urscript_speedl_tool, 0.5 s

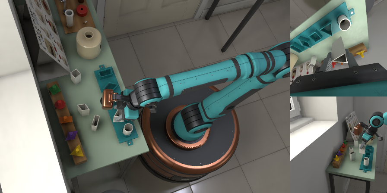R 91 1241 436, -38 92 -4, 9 -1 -100, 41. Camera 1401, 15 91 38, 99 -16 0

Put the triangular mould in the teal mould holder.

speedl(in_tool([0.065, -0.052, 0.077, 0.13, 0.01, 0.35]), a=5)
rq_move(179)
